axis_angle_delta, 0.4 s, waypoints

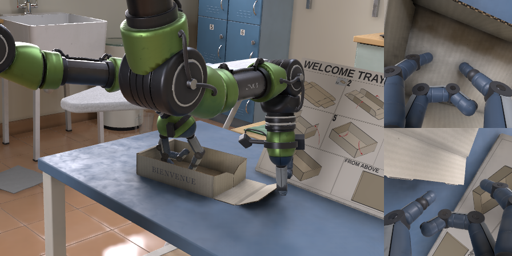R 565 -229 47, 48 13 -87, 75 44 49, 25, tips 0 -26 146, 12 55 147, -12 -22 98. L 528 23 19, 24 3 -97, 31 -95 5, 13, tips 0 25 147, 12 -31 148, -12 21 91. Base. Camera -460 -764 504, 76 58 -30, 62 -78 5

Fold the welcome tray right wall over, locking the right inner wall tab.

right position: 0.0 1.3 -1.9; rotation: 0.23 0.97 -0.10 0.1; gripper: 2.6; thumb: 0.0 0.0 0.0; index: 0.0 0.0 0.0; middle: 0.0 0.0 0.0
left position: -0.4 0.0 -1.6; rotation: 0.24 0.95 -0.22 1.0; gripper: 2.4; thumb: 0.0 1.1 0.3; index: 0.0 0.2 0.1; middle: 0.0 0.0 0.1
base: 0.0 0.0 0.0
